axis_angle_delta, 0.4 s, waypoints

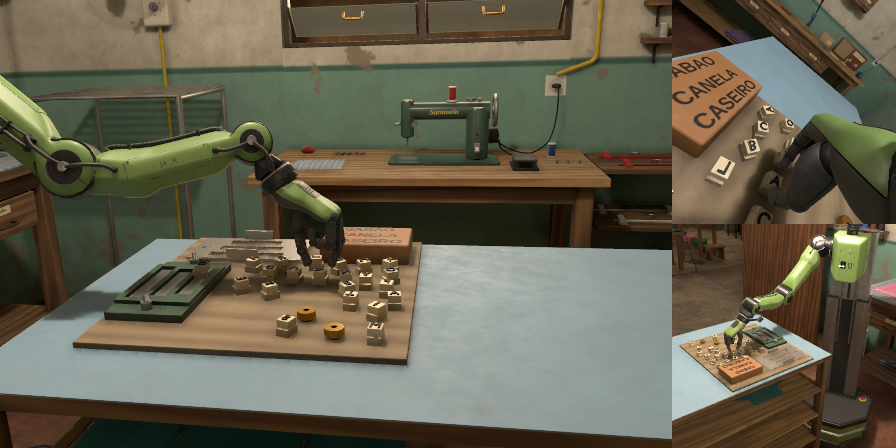R 658 -395 53, -3 -5 -100, 86 -51 0, 15, tips 15 26 125, 15 68 126, 6 43 74, -10 40 66. Base. Camera 346 -1379 407, 32 91 -27, 94 -34 -3

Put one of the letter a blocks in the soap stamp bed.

position: 0.0 -0.1 -1.6; rotation: 0.02 0.01 1.00 0.5; gripper: 1.5; thumb: 0.0 0.0 0.0; index: 0.0 0.0 0.0; middle: 0.0 0.0 -0.1; ring: 0.0 0.0 0.0
base: 0.0 0.0 0.0
